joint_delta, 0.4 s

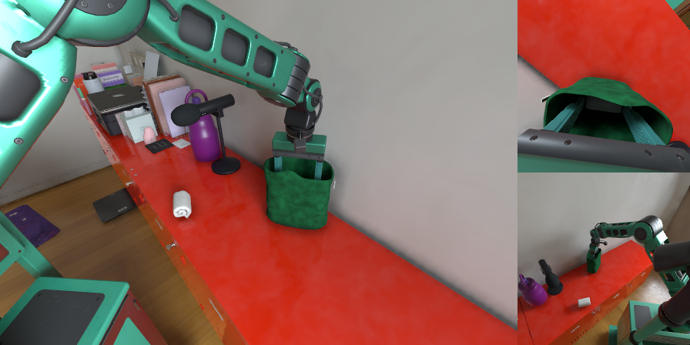R joints -53 46 -5 79 -7 53 -23, 708 501 778, 0 4 -100, -98 20 1, 92. Camera 672 -44 1228, -11 80 -59, 99 9 -6

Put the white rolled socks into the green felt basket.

R496442506465503595511536
